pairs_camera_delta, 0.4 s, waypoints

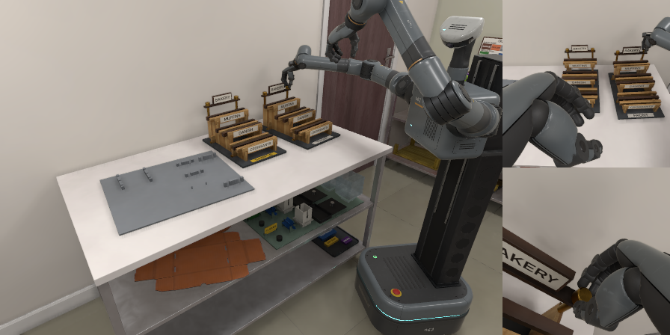R 215 -482 1925, 1 86 50, -55 -42 73, 16, tips 17 33 123, 25 66 124, 6 65 124, -13 41 64. L 321 -386 1113, 39 55 73, 81 16 -56, 29, tips 17 -24 123, 26 -70 125, 6 -70 124, -15 -70 121. Base. Camera 728, -3 -88 -48

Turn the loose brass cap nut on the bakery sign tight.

R: position x=-2 y=+0 z=+1 rotation rx=+1.4 ry=+35.1 rz=+19.1 grip=-15 thumb thumb_x=+1 thumb_y=+7 thumb_z=-2 index index_x=+0 index_y=-4 index_z=-1 middle middle_x=+0 middle_y=-4 middle_z=-1 ring ring_x=+0 ring_y=+0 ring_z=-1 | L: position x=+0 y=+0 z=+0 grip=-1 thumb thumb_x=+0 thumb_y=+0 thumb_z=+0 index index_x=+0 index_y=+1 index_z=+0 ring ring_x=+0 ring_y=+0 ring_z=+0 | base forward=+0 left=+0 turn_left=+0.0
